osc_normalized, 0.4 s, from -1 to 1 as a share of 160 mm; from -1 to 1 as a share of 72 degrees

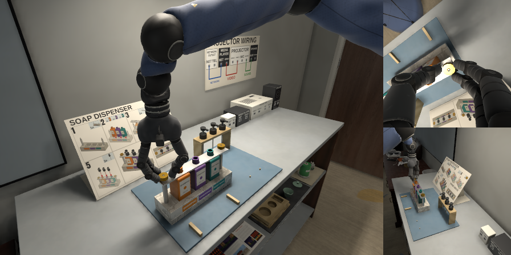R 602 373 989, 0 0 -100, 46 89 0, 21, tips 0 -22 177, 15 22 178, -15 20 178. Base. Camera 165 552 1341, 77 -48 -42, -54 -84 -3

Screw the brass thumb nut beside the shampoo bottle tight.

[0.015, 0.000, 0.005, 0.006, -0.001, 0.543, 0.64, 0.000, -0.008, -0.003, 0.000, 0.009, 0.000, 0.000, 0.015, 0.001, 0.000, 0.000, 0.000]
